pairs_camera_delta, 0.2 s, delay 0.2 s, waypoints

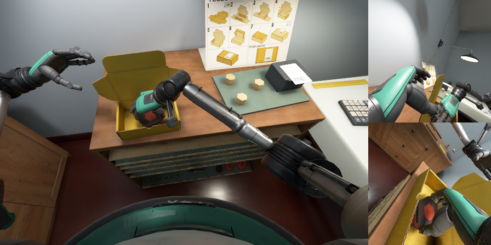R -125 -23 601, -2 33 94, -100 3 -3, 77, tips 14 4 125, 22 96 126, 4 96 125, -12 91 121, -27 93 108. L -300 -149 466, 95 29 11, -29 96 -4, 79, tips 15 0 124, 21 -94 126, 4 -94 125, -13 -95 122, -27 -92 108. Base. Head 0 54. Camera 1359, 0 -54 -84

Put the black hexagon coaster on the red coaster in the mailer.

R: position x=+1 y=+4 z=+6 rotation rx=-2.5 ry=+0.4 rz=-0.3 grip=-15 thumb thumb_x=+4 thumb_y=+46 thumb_z=-9 index index_x=-1 index_y=-27 index_z=+0 middle middle_x=+0 middle_y=-17 middle_z=-1 ring ring_x=+1 ring_y=-4 ring_z=+1 little little_x=+0 little_y=+0 little_z=+0 | L: position x=+10 y=-4 z=+3 rotation rx=-0.1 ry=+0.0 rz=+0.0 grip=-6 thumb thumb_x=+0 thumb_y=-5 thumb_z=+0 index index_x=+0 index_y=+5 index_z=+0 middle middle_x=+0 middle_y=+6 middle_z=+0 ring ring_x=+0 ring_y=+5 ring_z=+0 little little_x=-1 little_y=+7 little_z=+1 | base forward=+0 left=+0 turn_left=+0.0 | head pan=+0.0 tilt=-0.2
